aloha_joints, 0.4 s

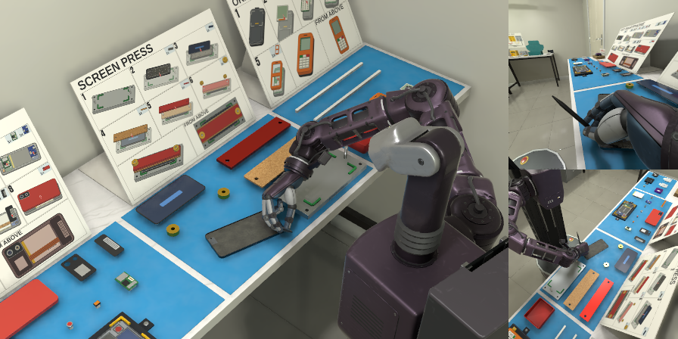R joints 99 40 -127 90 -11 53 129, 418 -54 35, -63 31 -72, 38 92 6, 2, tips 13 32 104, 21 47 105, 4 46 104, -8 34 49, -17 32 45. Torso joints 546. Base. Camera -378 609 1105, 60 -45 -66, -59 -80 0
[1.735, 0.693, -2.219, 1.576, -0.190, 0.920, 2.252, 0.02, 0.013, 0.032, 0.104, 0.021, 0.047, 0.105, 0.004, 0.046, 0.104, -0.008, 0.034, 0.049, -0.017, 0.032, 0.045, 0.546, 0.000, 0.000, 0.000]

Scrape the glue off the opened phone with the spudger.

[1.694, 0.638, -2.191, 1.414, -0.173, 1.018, 2.236, 0.00, 0.015, 0.055, 0.094, 0.018, 0.035, 0.100, 0.004, 0.036, 0.099, -0.008, 0.034, 0.048, -0.017, 0.032, 0.045, 0.547, 0.000, 0.000, 0.000]
